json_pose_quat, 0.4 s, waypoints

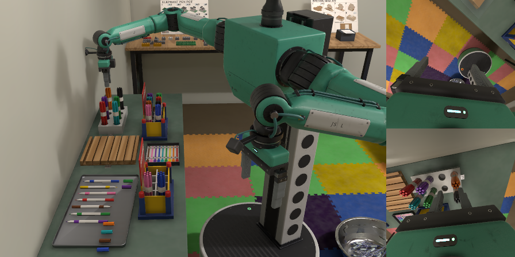R 507 -619 186, -1 1 -100, -40 -92 0, 38. L 436 515 321, 0 0 -100, 0 -100 0, 110. Base. Camera 880 1067 850, -39 -79 -48, -90 44 0
{"right": {"position": [0.507, -0.619, 0.186], "rotation": [0.002, -0.979, 0.205, 0.003], "gripper": 0.038}, "left": {"position": [0.436, 0.515, 0.321], "rotation": [0.001, 1.000, -0.001, -0.001], "gripper": 0.110}, "base": [0.000, 0.000, 0.000]}

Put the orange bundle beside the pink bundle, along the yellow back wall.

{"right": {"position": [0.506, -0.638, 0.173], "rotation": [-0.001, -0.979, 0.205, 0.002]}}
